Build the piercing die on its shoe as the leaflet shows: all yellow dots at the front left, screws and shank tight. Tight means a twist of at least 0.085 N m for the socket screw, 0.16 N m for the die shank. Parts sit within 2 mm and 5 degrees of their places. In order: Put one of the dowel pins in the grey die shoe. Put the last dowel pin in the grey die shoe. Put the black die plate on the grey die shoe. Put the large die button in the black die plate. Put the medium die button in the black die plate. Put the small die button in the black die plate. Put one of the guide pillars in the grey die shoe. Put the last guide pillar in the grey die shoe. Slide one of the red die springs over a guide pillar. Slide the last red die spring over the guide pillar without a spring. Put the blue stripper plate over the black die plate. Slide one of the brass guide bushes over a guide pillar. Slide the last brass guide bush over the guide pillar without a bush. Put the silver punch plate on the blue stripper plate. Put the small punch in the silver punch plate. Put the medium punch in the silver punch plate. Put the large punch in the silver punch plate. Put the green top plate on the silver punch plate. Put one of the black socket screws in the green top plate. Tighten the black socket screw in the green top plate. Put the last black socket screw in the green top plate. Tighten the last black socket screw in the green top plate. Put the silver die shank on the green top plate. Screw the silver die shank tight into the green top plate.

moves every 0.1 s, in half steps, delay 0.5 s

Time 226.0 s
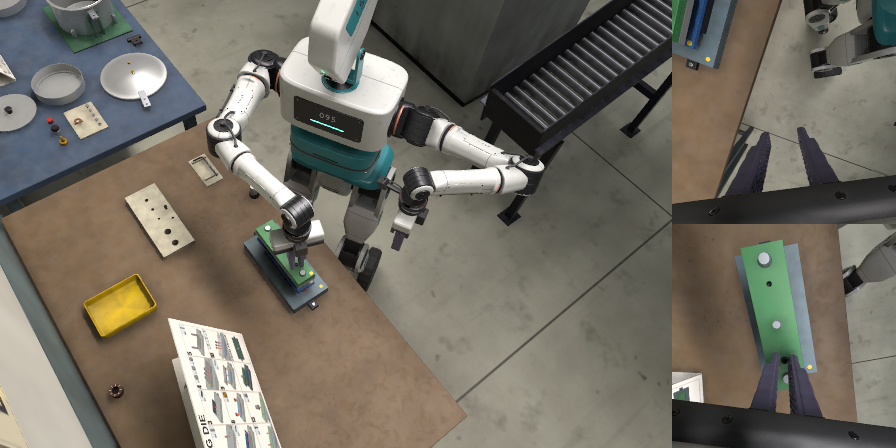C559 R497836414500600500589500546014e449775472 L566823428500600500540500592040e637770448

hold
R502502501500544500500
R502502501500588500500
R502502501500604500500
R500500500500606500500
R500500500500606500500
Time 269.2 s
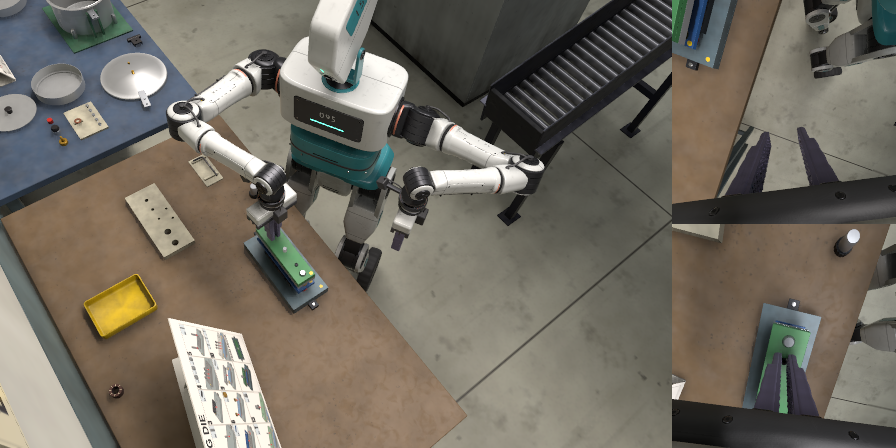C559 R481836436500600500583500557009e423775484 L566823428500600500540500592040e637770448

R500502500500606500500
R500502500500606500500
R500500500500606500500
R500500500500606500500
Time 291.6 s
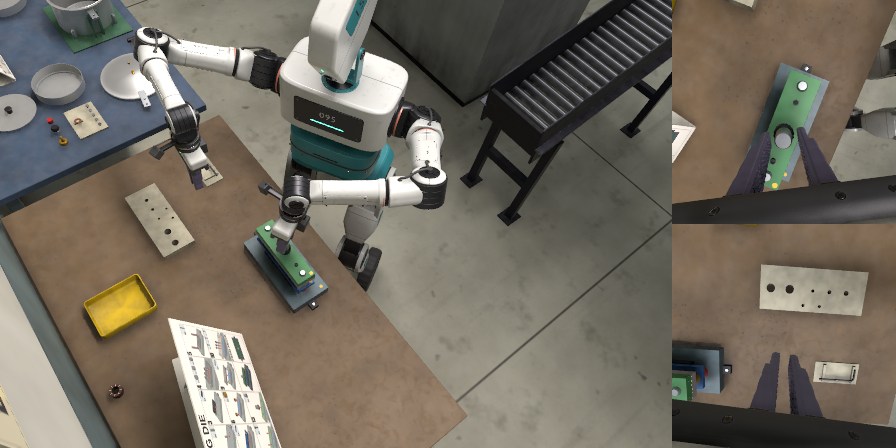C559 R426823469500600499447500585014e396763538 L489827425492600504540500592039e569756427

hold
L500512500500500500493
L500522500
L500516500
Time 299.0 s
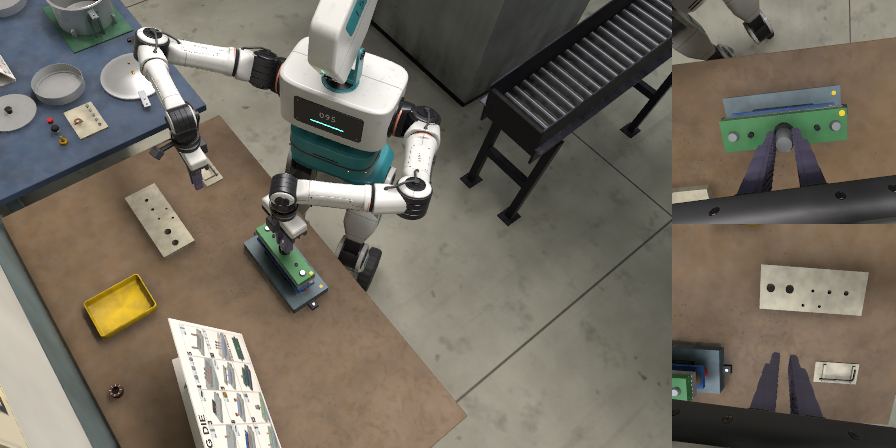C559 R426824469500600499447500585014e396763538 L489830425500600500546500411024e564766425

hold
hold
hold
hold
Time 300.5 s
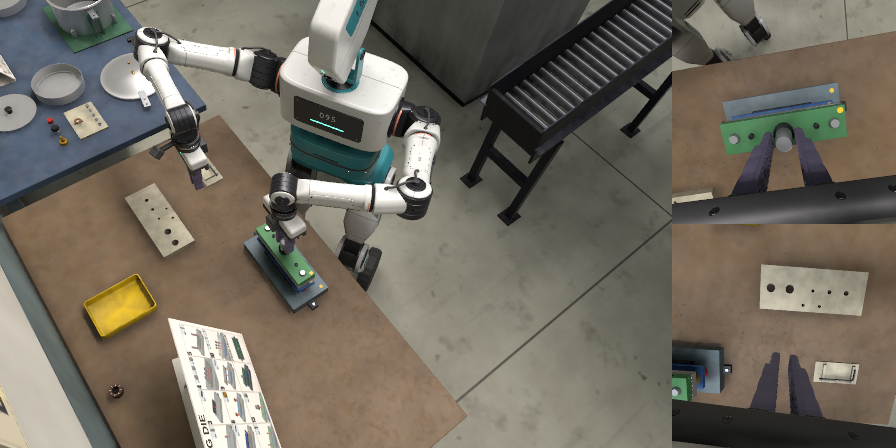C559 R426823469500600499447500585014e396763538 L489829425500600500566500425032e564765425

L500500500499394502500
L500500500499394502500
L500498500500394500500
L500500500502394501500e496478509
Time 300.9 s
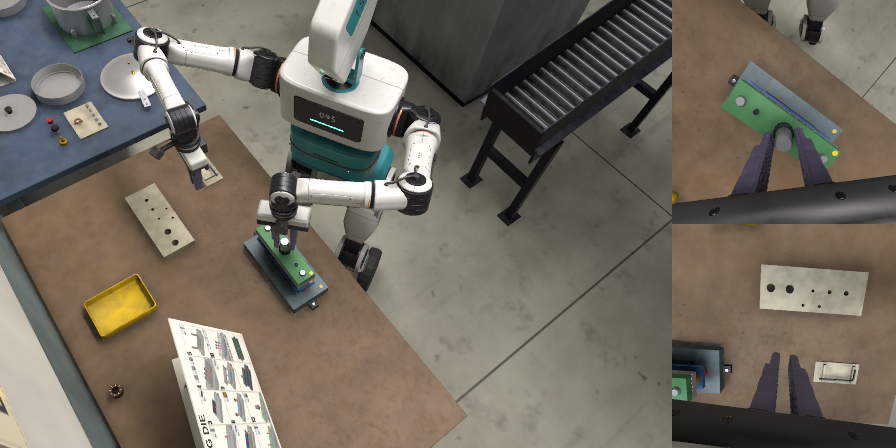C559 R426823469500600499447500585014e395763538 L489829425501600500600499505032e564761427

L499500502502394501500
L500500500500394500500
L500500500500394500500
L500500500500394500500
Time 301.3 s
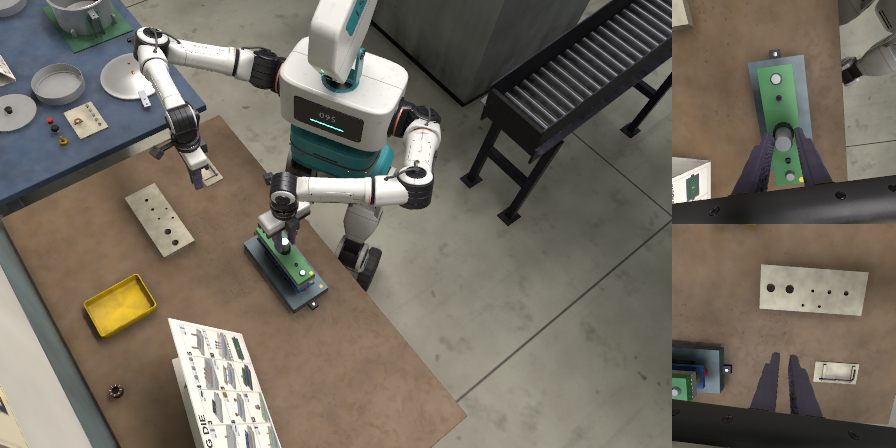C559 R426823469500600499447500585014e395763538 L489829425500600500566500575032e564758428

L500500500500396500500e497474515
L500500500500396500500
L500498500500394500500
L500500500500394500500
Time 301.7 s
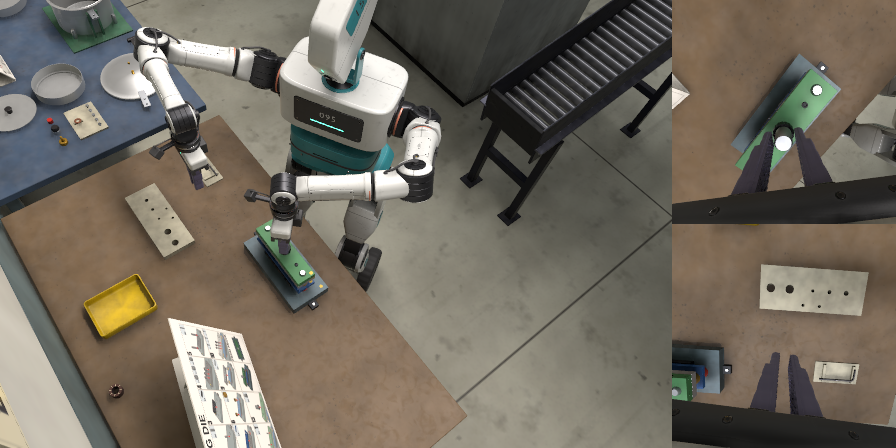C559 R426823469500600499447500585014e395763538 L489829425500600500502500600032e564754429

L500500500498394499500
L500500500498394499500
L500500500500394500500e489470522
L499500502500394500500
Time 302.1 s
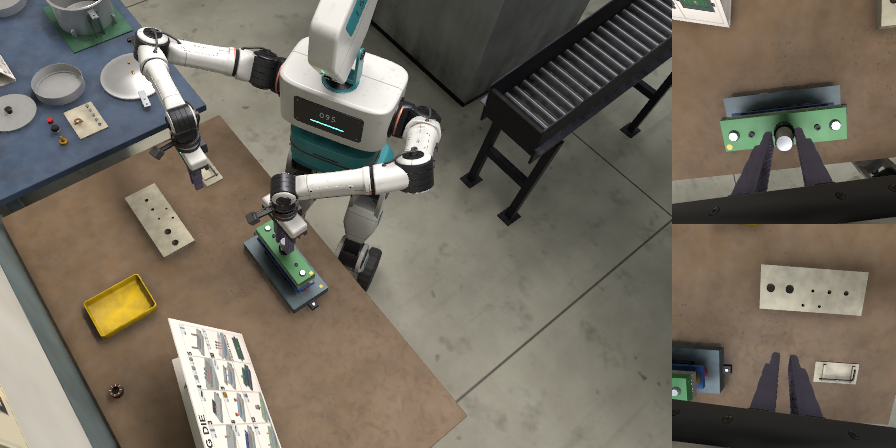C559 R426823469500600499447500585014e396763538 L489829425500600501423500564032e563748433

L500500500500394500500
L502500501500394500500
L502500501500394500500
L500500500500394500500
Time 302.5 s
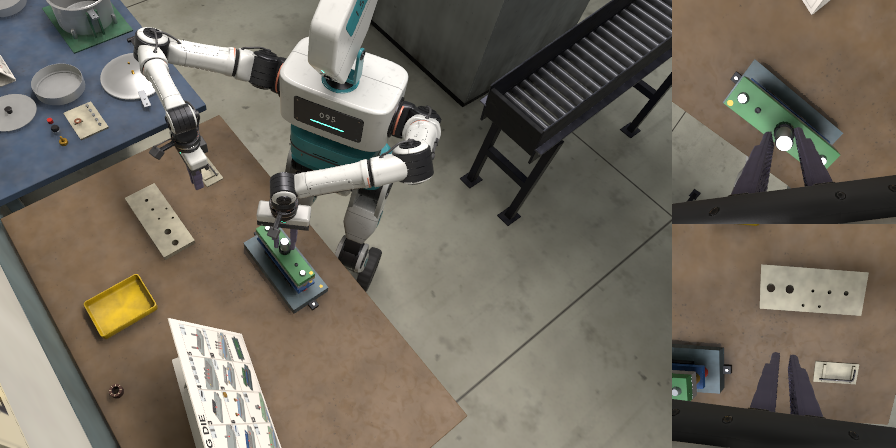C559 R426823469500600499447500585014e396763538 L489829425500600500401500489032e561743437

L500500500500402500481
L500500500500440500500
L502502501500478500500
hold
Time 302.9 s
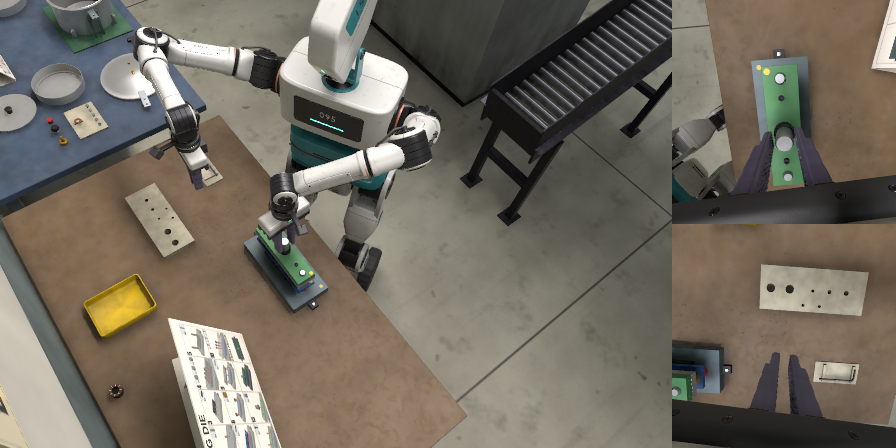C559 R426823469500600499447500585014e395763538 L489829425500600500439500421032e558737442

hold
hold
hold
L500502503500546500500
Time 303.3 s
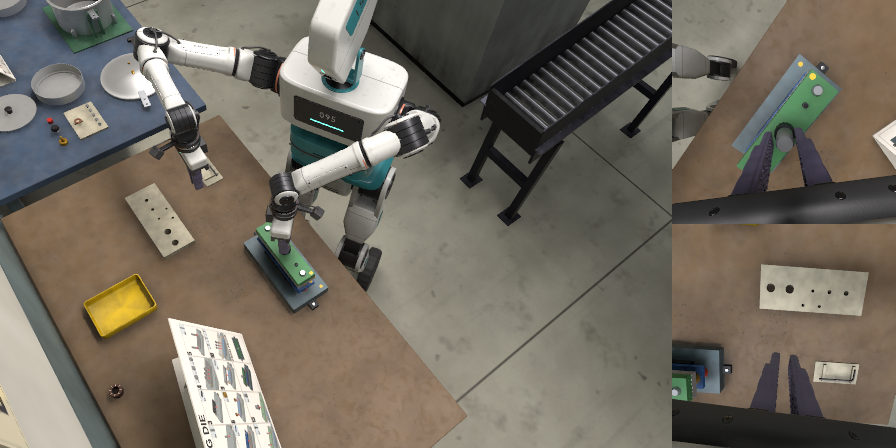C559 R426823469500600499447500585014e395763538 L489829425500600500490500400027e556734445

L500502503500592500500
L500502503501608498500
L500502503501608498500
L500502503500608500500
L500502503500608500500
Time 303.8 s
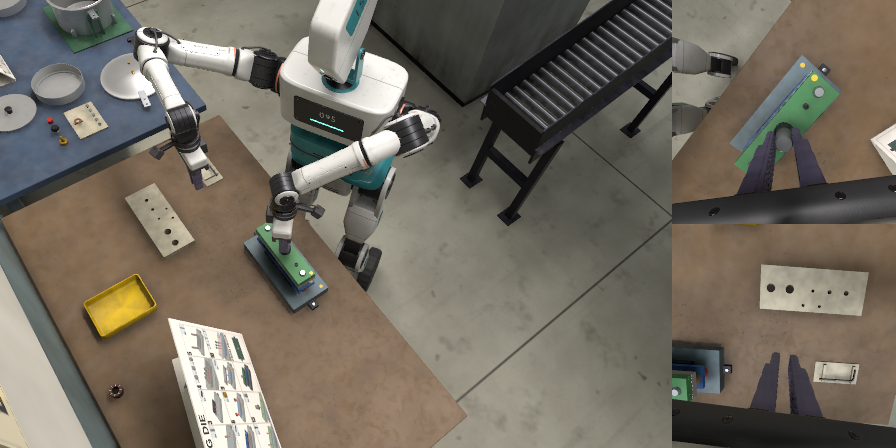C559 R426823469500600499447500585014e395763538 L489829425500600500480500402024e557735444

L500502503501610498500e508524481
L500502503501610498500
L502502504500608500500
L502502504500608500500
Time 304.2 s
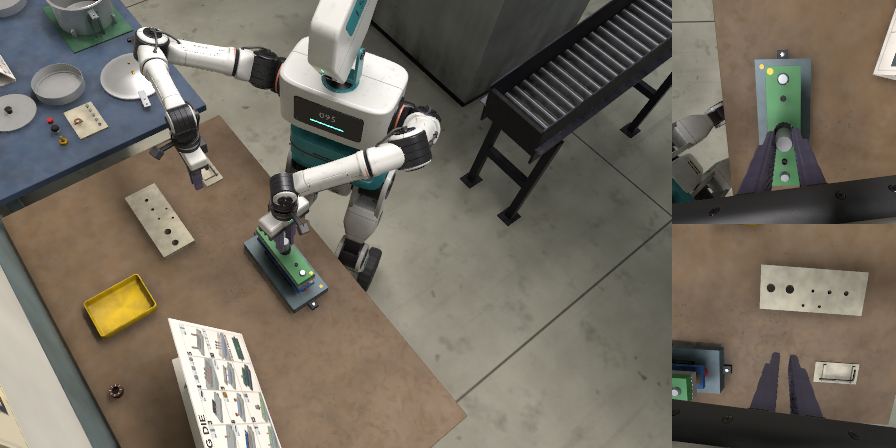C559 R426823469500600499447500585014e395763538 L489829425500600500416500446024e560741438

L500500503501610498500
L500500503501610498500
L502500501501608498500e504520488
L503500502501608498500
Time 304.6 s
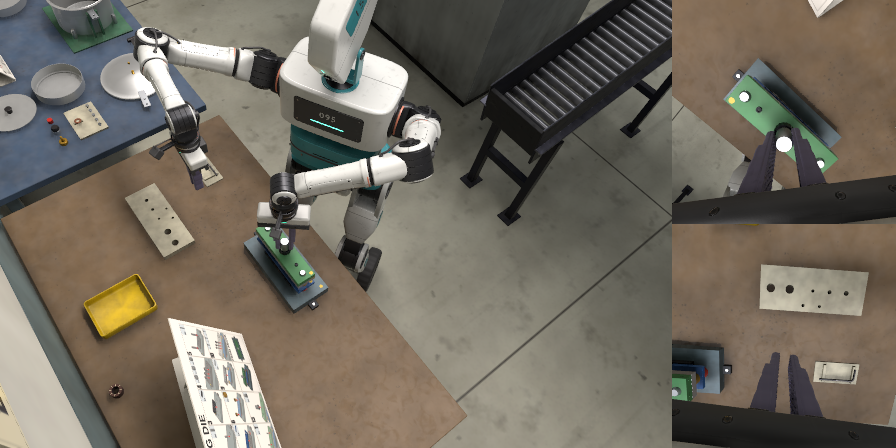C559 R426823469500600499447500585014e395763538 L489829425500600499403500522024e562746434

L503500502501608498500
L503500502501608498500
L502500501501608498500
L502500501501610498500
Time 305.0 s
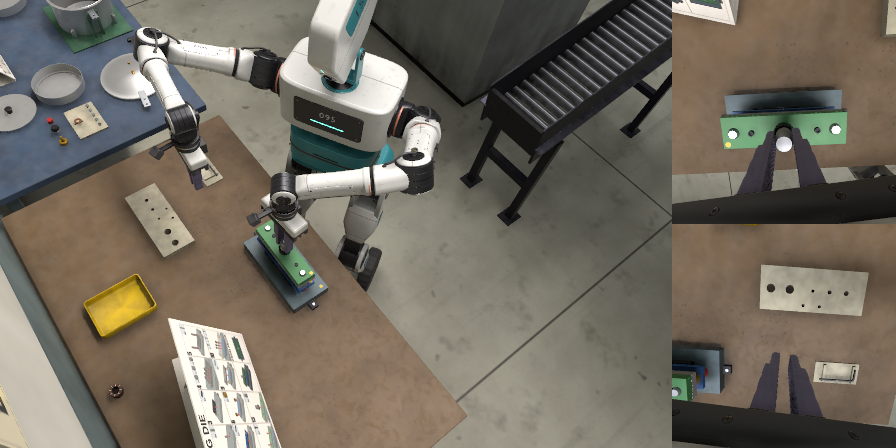C559 R426823469500600499447500585014e395763538 L489830425500600500448500586024e563751431

L502500501500610500500e502514494
L502500501498608499500
L503500500498606499500
L503500500500606500500
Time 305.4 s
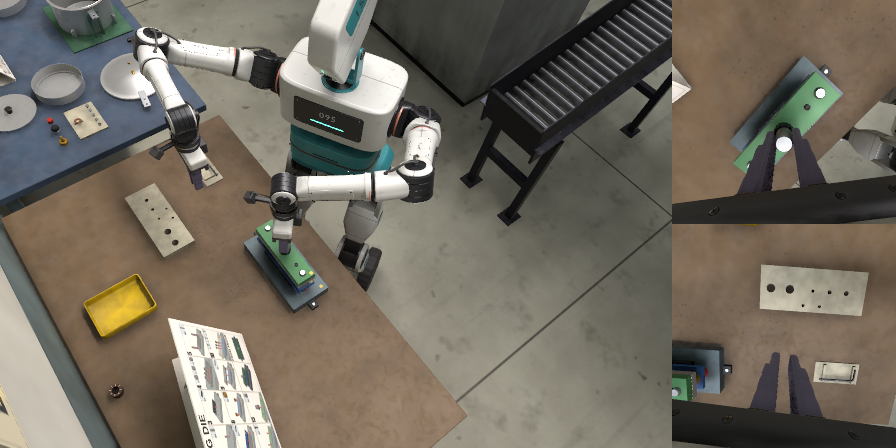C559 R426823469500600499447500585014e395763538 L489830425500600500515500599024e564755429

L503500500500606500500
L500498500498606499500
L500498500500606500500
L500498500500606500500e500508497
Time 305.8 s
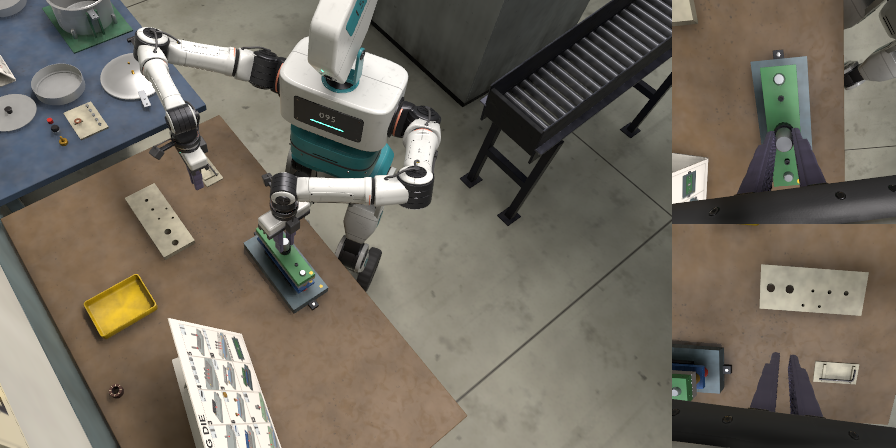C559 R426823469500600499447500585014e395763538 L489830425500600500588500548024e564760427

L500498500500606500500
L500498500500606500500
L500498500500606500500
L500498500500598500515
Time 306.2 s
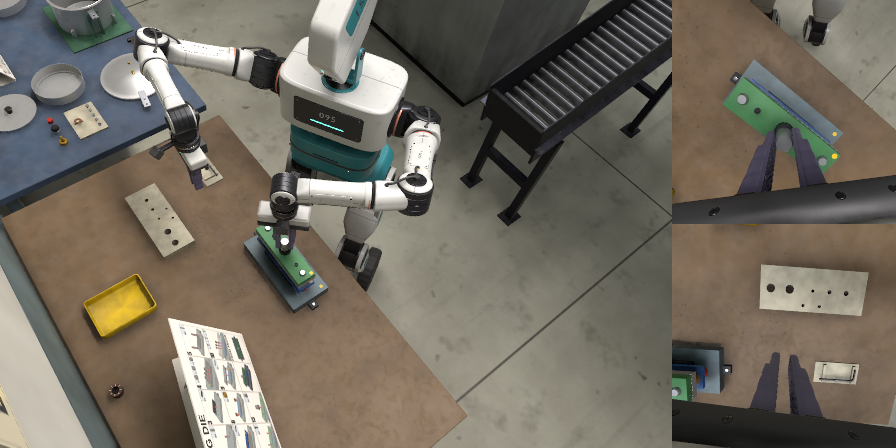C559 R426823469500600499447500585014e395763538 L489830425500600500596500471024e564764425

L500496500500562500508
hold
hold
L502498501500500500500
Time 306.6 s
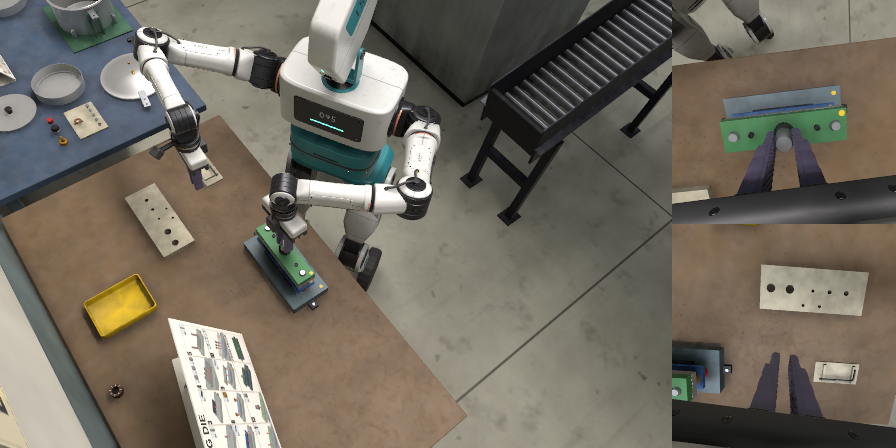C559 R426823469500600499447500585014e395763538 L489830425500600500546500411024e564767425

R500500500
hold
hold
hold
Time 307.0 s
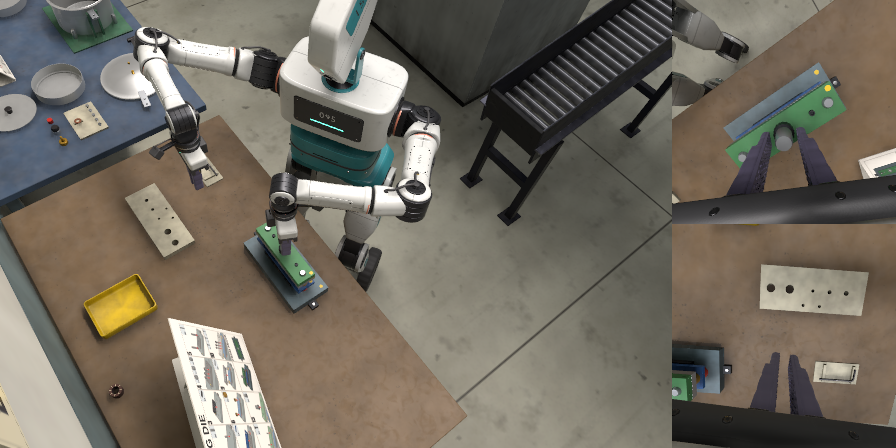C559 R426823469500600499447500585014e395763538 L489829425500600500520500402039e564768425

hold
L497500500500492500500
L497500500500456500500
L500500500500416500500e502484504
L501500498500398500500
L500500500500394500500
L500500500500394500500
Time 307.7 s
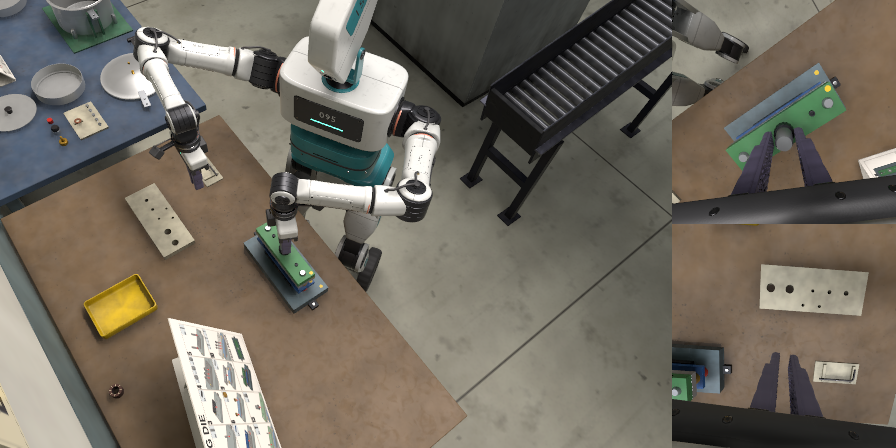C559 R426823469500600499447500585014e395763538 L489829425500600500520500402032e564768425

L500500500500394500500
L500500500500394500500e501482506
L500500500500394500500
L500500500500394500500
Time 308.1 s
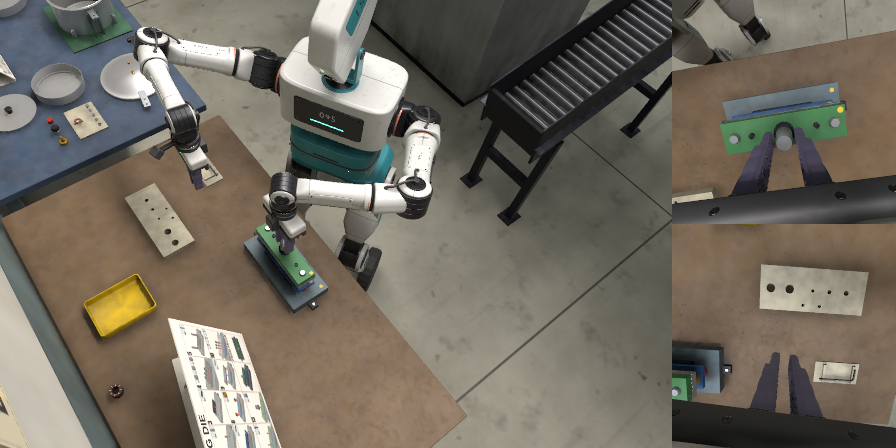C559 R426823469500600499447500585014e395763538 L489829425500600500573500432032e564765425

L500500500499394502500
L500500500499394502500e501478508
L500500500502394501500
L500500500502394501500
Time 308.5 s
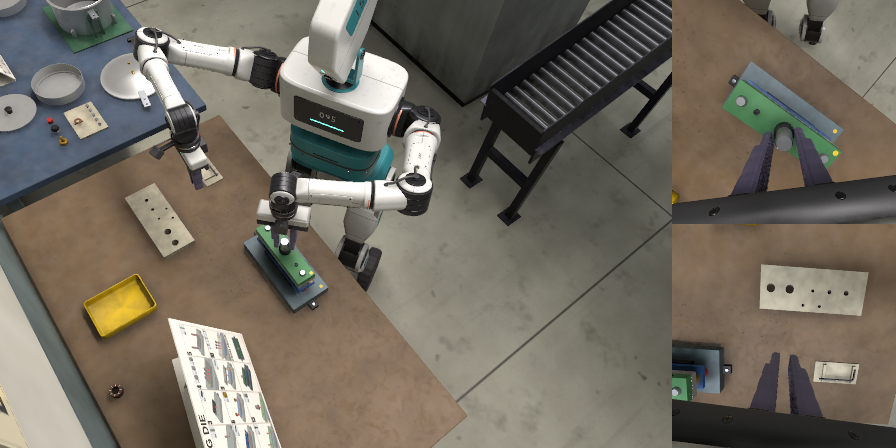C559 R426823469500600499447500585014e395763538 L489829425501600500600499505032e564761426

L500500500500394500500
L499500502500394500500
L499500502500394500500e496476512
L500500500500396500500
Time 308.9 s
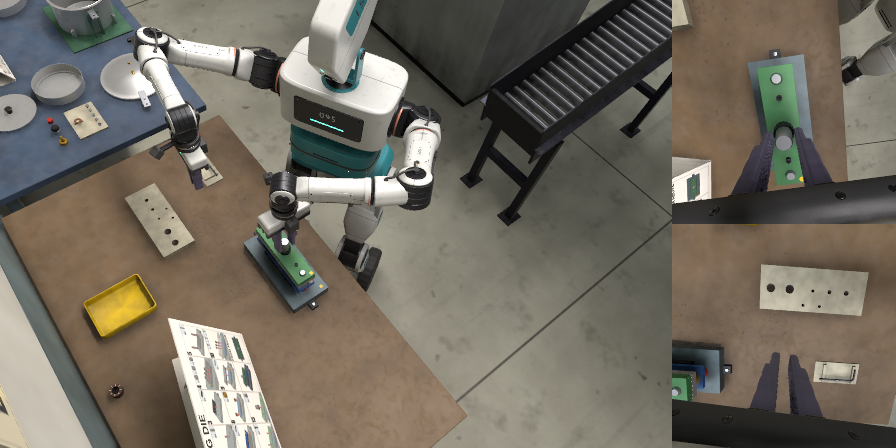C559 R426823469500600499447500585014e395763538 L489829425500600500566500575032e564757428

L501500498500394500500
L500500500500394500500
L500500500500394500500
L500500500500394500500e494472518
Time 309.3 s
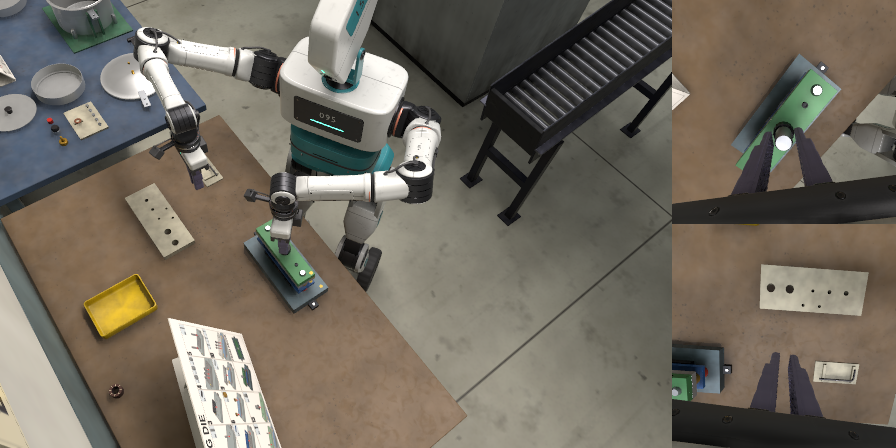C559 R426823469500600499447500585014e396763538 L489829425500600500492500600032e563753430

L500500500500394500500
L500498500500394500500
L500500500500396500500
L500500500498396499500
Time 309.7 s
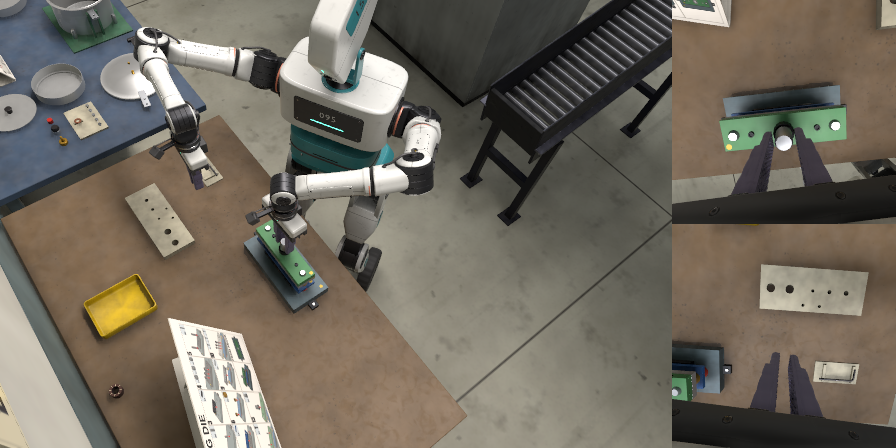C559 R426823469500600499447500585014e396763538 L489829425500600500423500564032e563749432

L502500501500394500500
L499500502500394500500
L500500500500394500500e483472527
L500500500500394500500
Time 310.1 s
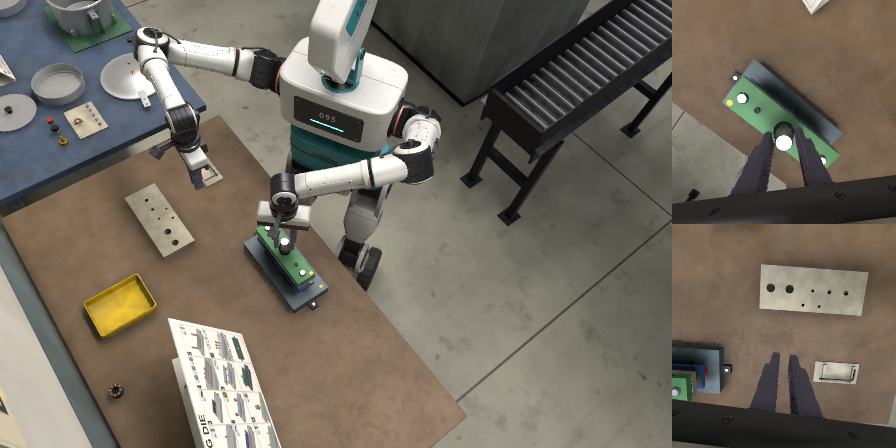C559 R426823469500600499447500585014e396763538 L489829425500600500400500499032e561745435

L500500500500402500481
L502502501500438500500
hold
hold
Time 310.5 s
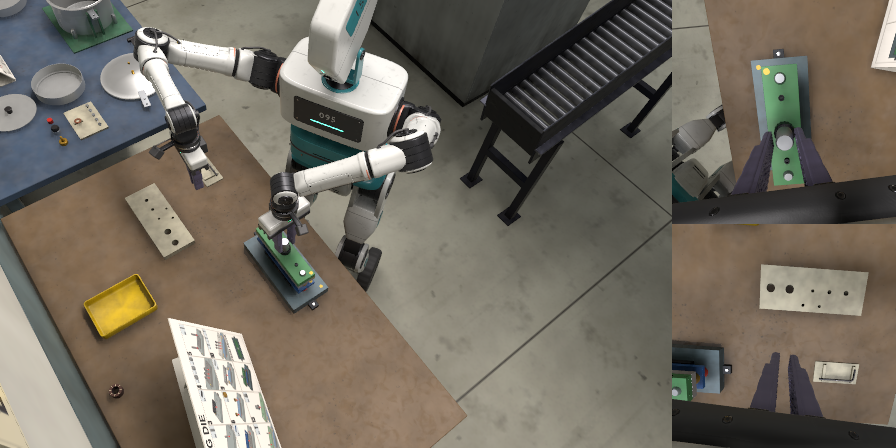C559 R426823469500600499447500585014e396763538 L489829425500600500438500421032e558738441

hold
hold
hold
hold
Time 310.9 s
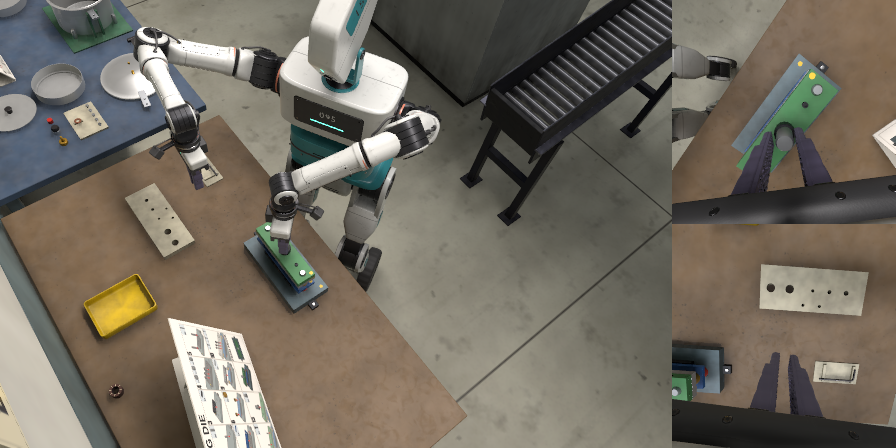C559 R426823469500600499447500585014e395763538 L489829425500600500491500400032e556735445

L499500502501544498500
L499500502501590498500
L500500503502606501500
L499500504502608501500
L499500504501608498500
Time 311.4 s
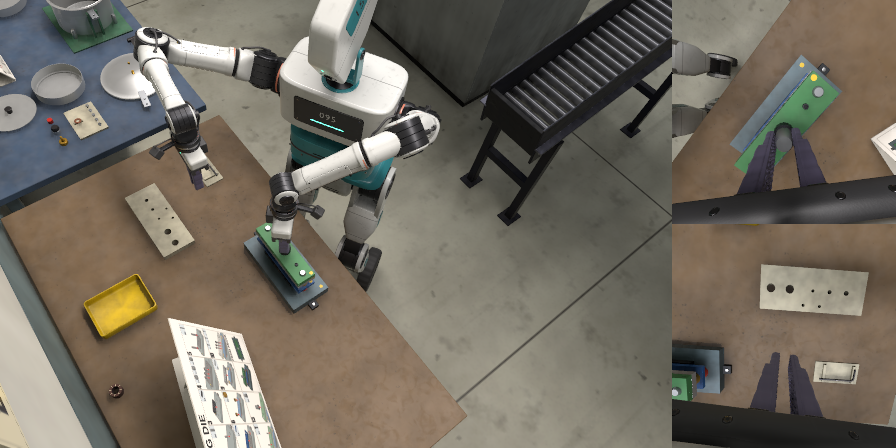C559 R426823469500600499447500585014e395763538 L489829425500600499491499400024e556735445

L499500504503608500500
L499500504503608500500
L500500503503608500500e507522483
L500500503503606500500
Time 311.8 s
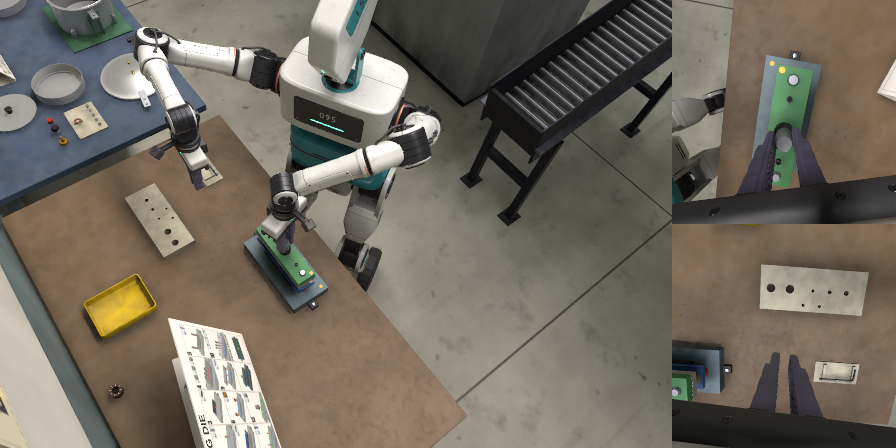C559 R426823469500600499447500585014e395763538 L489830425500600499428500431024e559740439

L500500503501606498500
L502498504501608498500
L502498504501608498500
L502498504501608498500
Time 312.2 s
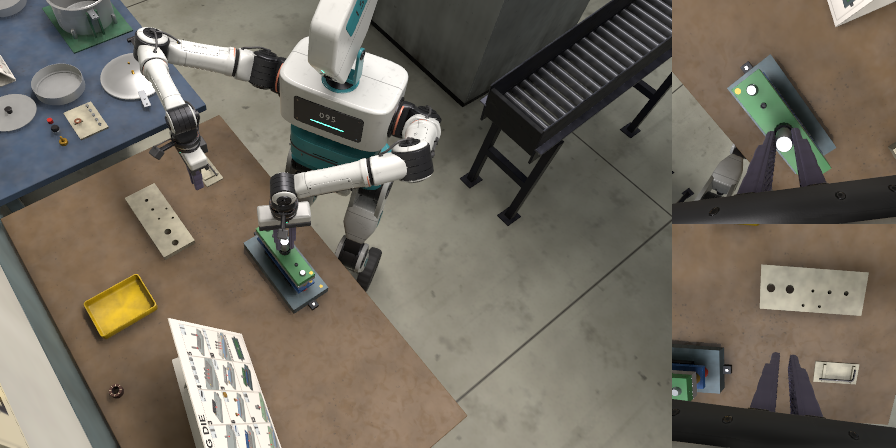C559 R426823469500600499447500585014e395763538 L489830425500600499400500504024e561745435

L500498503501608498500
L502498501501608498500e501518491
L502498501501606498500
L502498501501606498500
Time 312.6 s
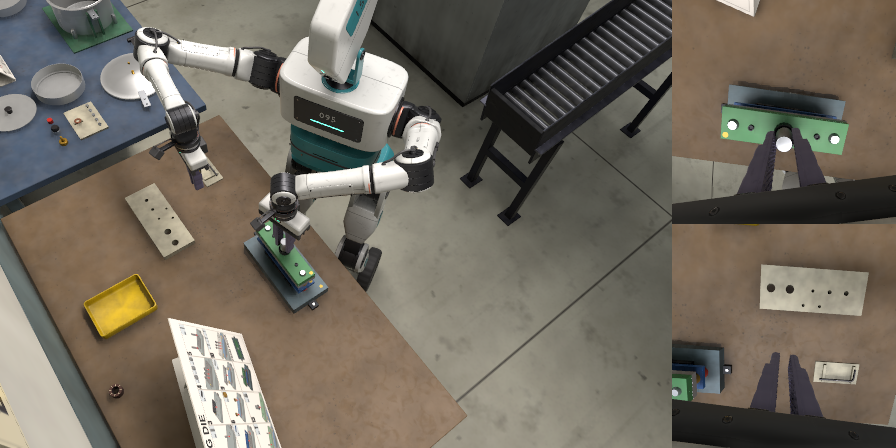C559 R426823469500600499447500585014e395763538 L489830425500600499433500574024e563750431

L502498501498606499500
L502498501498606499500
L502498501498606499500
L502498501498606499500e498512496
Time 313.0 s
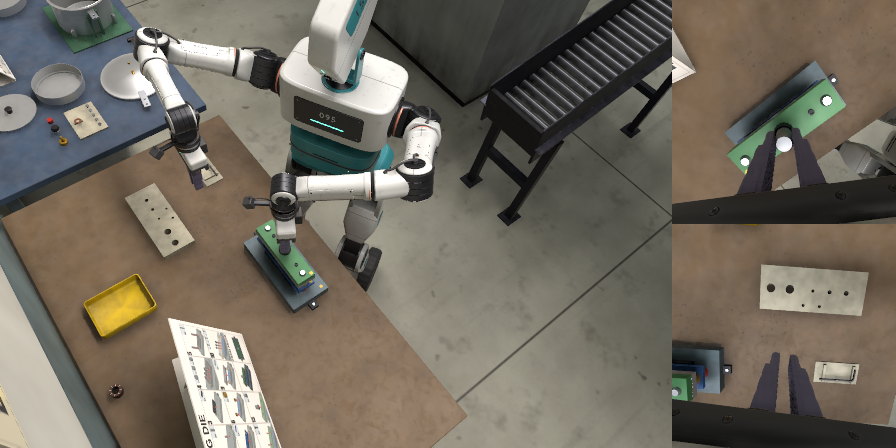C559 R426823469500600499447500585014e395763538 L489830425500600500507500600024e564755429

L501498498498606499500
L501498498498606499500
L500496500498606499500
L500496500500606500500
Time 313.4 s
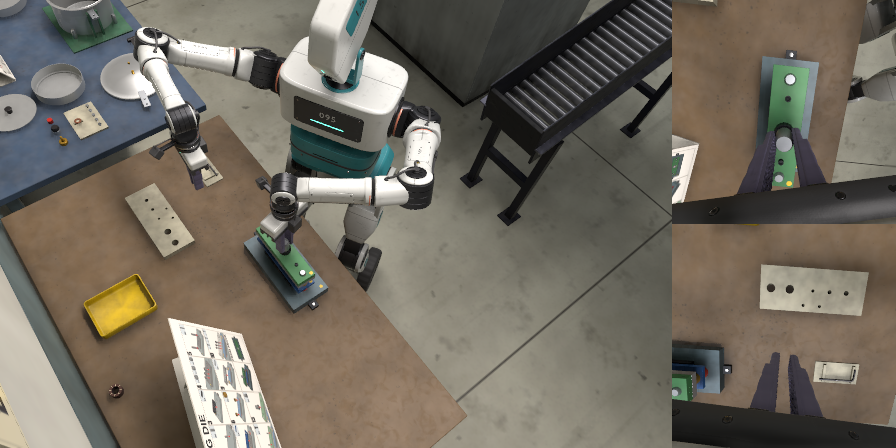C559 R426823469500600499447500585014e395763538 L489830425500600500576500564024e564760427

L500496500500606500500e500508497
L500496500500606500500
L500496500499606502500
L500496500499606502500
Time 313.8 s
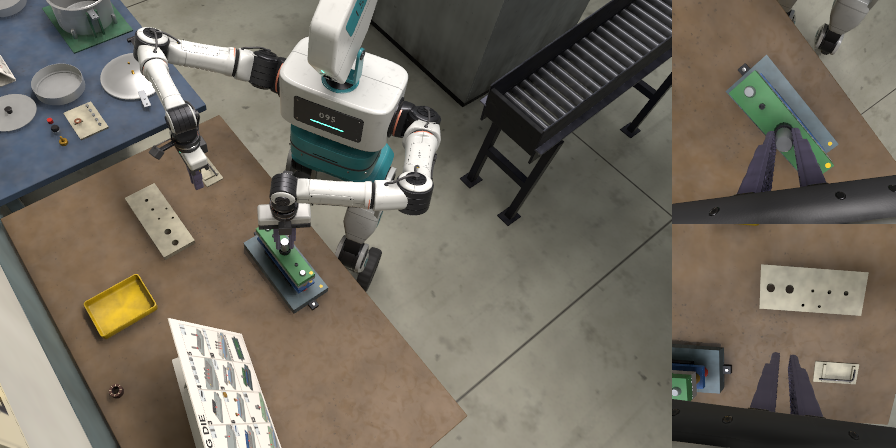C559 R426823469500600499447500585014e395763538 L489830426500600500600500500024e564763426

L500496500500600500515
L498494499500562500508
L499494502499522502500
hold
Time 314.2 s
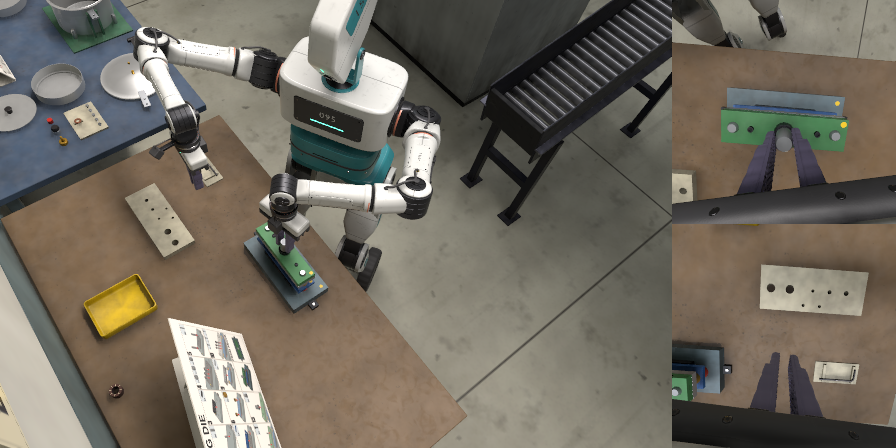C559 R426823469500600499447500585014e395763538 L489830425500600500570500428024e564765425

L502500501
hold
hold
hold
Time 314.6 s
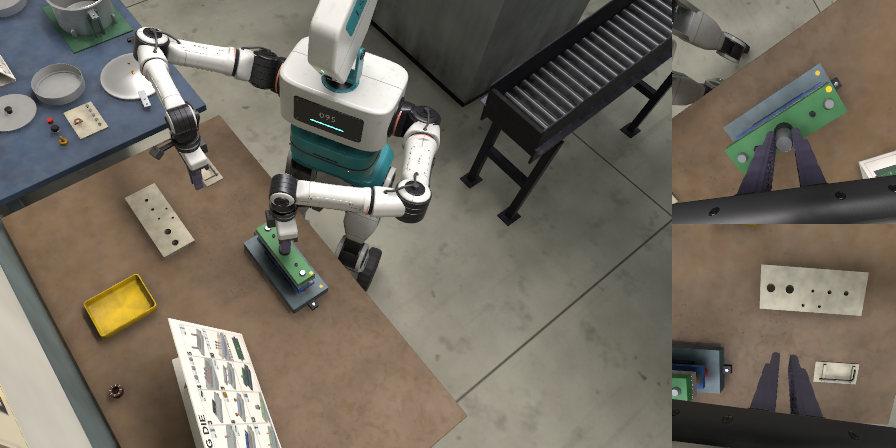C559 R426823469500600499447500585014e395763538 L489829425500600500519500402032e564768424

hold
L500500500500458500500e500490503
L500500500500418500500
L500498500500404500500
L500500500500402500500
L500500500502402501500e499484504
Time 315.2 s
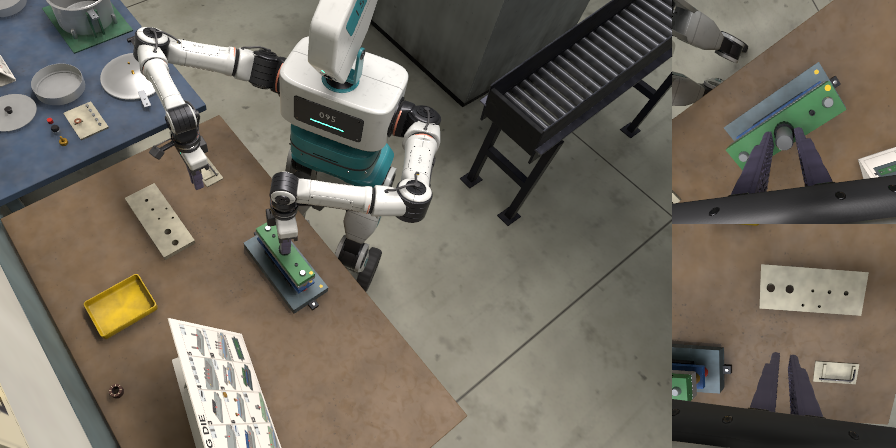C559 R426823469500600499447500585014e395763538 L489829425500600500519500402032e564768424

L500500500502402501500
L500500500500402500500
L500500500500402500500
L500500500500402500500
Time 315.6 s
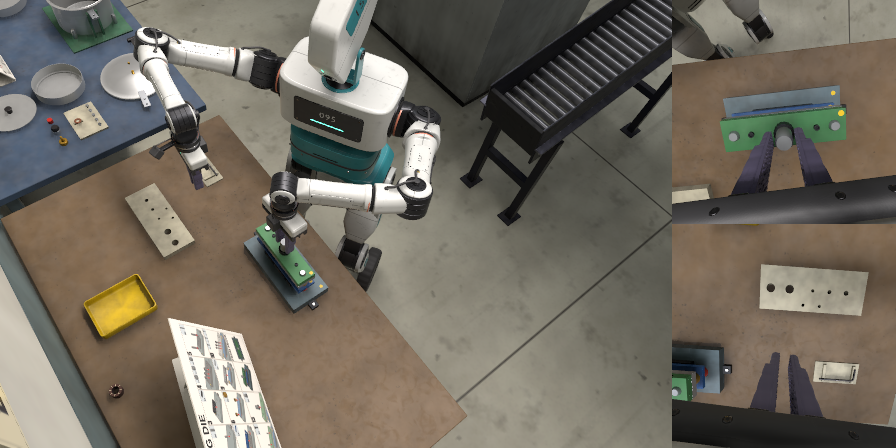C559 R426823469500600499447500585014e395763538 L489829425500600500576500435032e564765425

L500500500500410500481
L500500500500444500500e499486504
L500502500500480500500
hold
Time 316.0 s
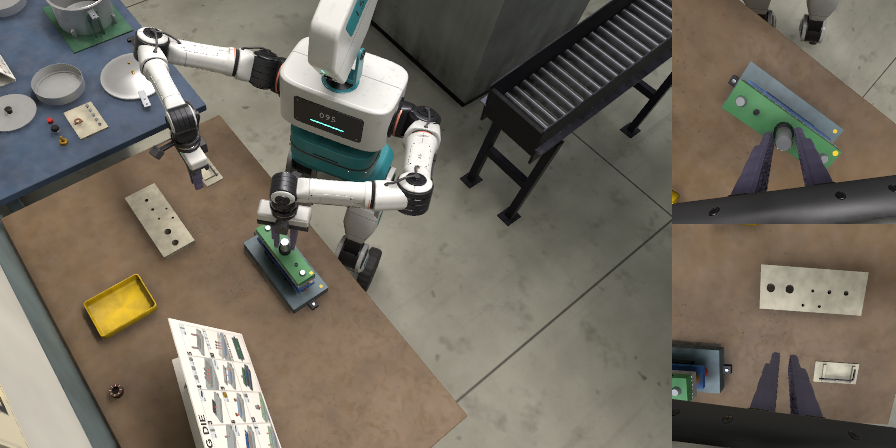C559 R426823469500600499447500585014e396763538 L489829425500600500600500494032e564763426

hold
hold
hold
L499502502500542500500
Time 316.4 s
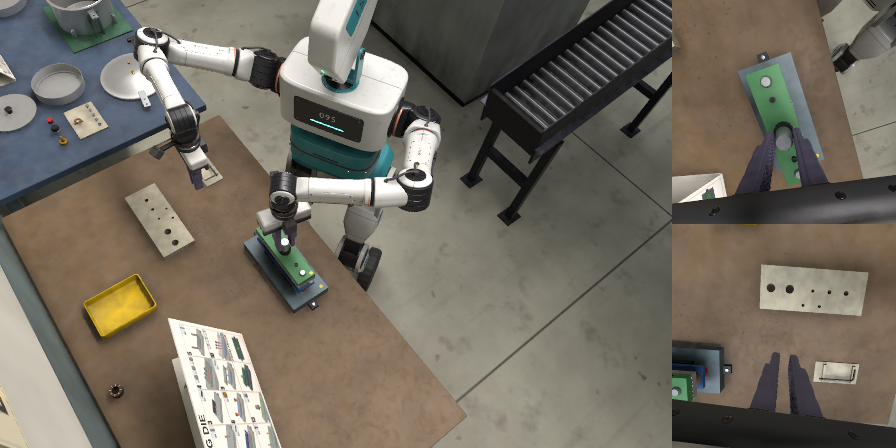C559 R426823469500600499447500585014e396763538 L489829425500600500589500546024e564760427

L499502502500582500500
L500502500500598500500
L500502500500600500500
L500502500500600500500
L500502500500600500500e500510497
L499502502500600500500
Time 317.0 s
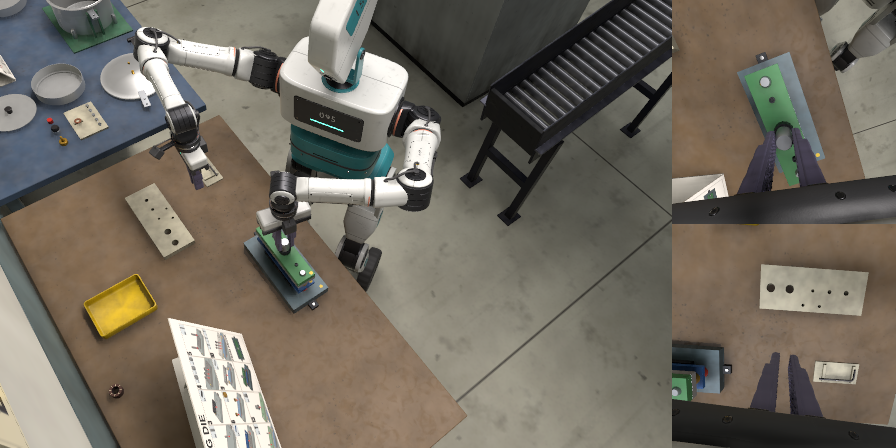C559 R426823469500600499447500585014e395763538 L489829425500600500596500527024e564762426

L499502502500600500500
L500502500500600500500
L500502500500594500500
L500500500500560500500
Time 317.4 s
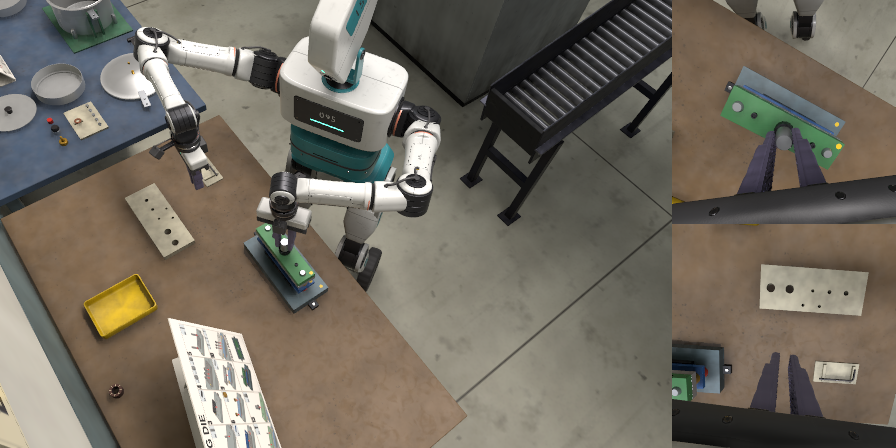C559 R426823469500600499447500585014e395763538 L489829425500600500589500455025e564765425

L499500502500524500500
hold
hold
L499500502500502500515
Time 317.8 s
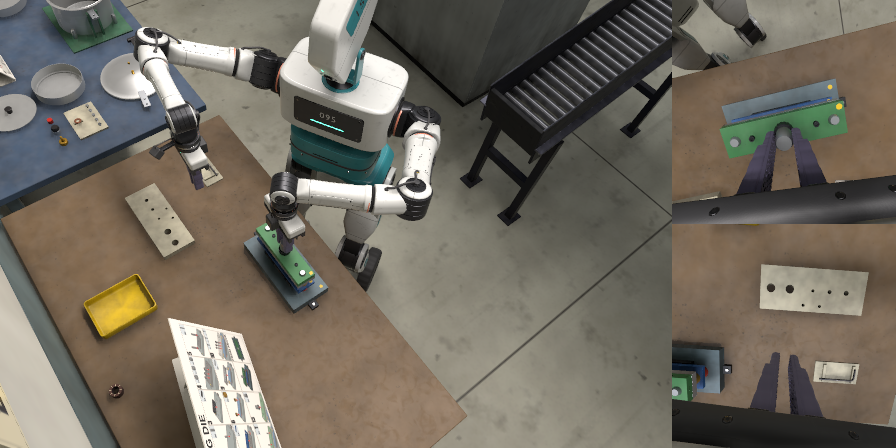C559 R426823469500600499447500585014e396763538 L489829425500600500536500407025e564768425

L499500502500502500512
hold
hold
hold
